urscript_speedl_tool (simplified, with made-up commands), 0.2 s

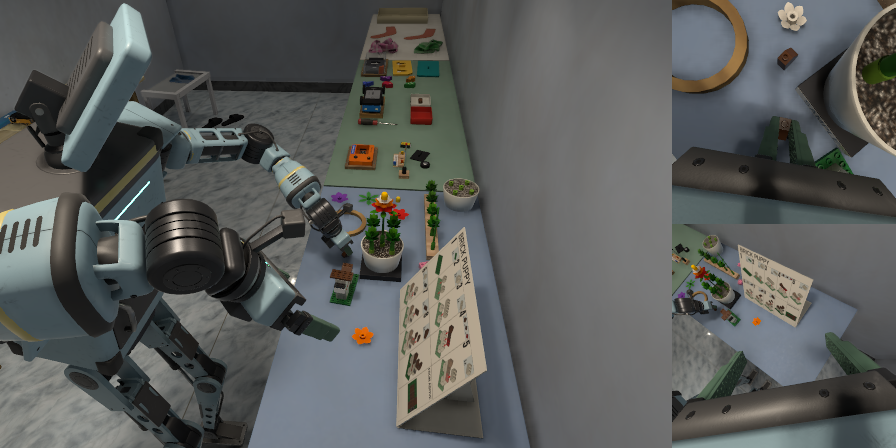R -60 437 373, 46 82 35, 60 0 -80, 110. L 3 939 1023, 34 91 23, 54 1 -84, 15. Base. Camera 1753, -2 63 78, 100 3 0

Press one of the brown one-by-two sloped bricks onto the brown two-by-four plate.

right: speedl(in_tool([0.000, 0.000, 0.000, 0.00, 0.00, 0.00]), a=5)
right: rq_move(0)
left: speedl(in_tool([-0.001, 0.029, -0.130, 0.13, 0.00, -0.30]), a=5)
left: rq_move(255)
set_base([0.000, 0.000, 0.00])
